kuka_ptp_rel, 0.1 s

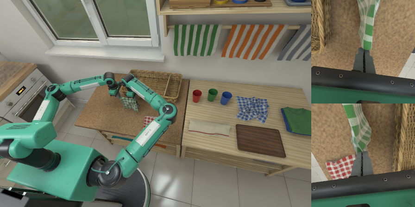R joints 92 31 -88 90 92 -92 -31, 639 -131 166, 1 1 -100, 100 0 1, 2. L joints 94 16 -90 82 93 -91 -24, 636 7 167, 1 -1 -100, -100 0 -1, 2. Torso joints 541. Base. Camera 20 -543 1038, 55 22 -80, 23 -97 -11

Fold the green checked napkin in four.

R: PTP_REL {A1 -0.33, A2 0.63, A3 -0.04, A4 1.57, A5 -0.46, A6 0.47, A7 0.88}
R: GRIP(2.9)
L: PTP_REL {A1 -0.12, A2 0.67, A3 -0.12, A4 2.14, A5 -0.85, A6 0.58, A7 1.45}
L: GRIP(2.9)
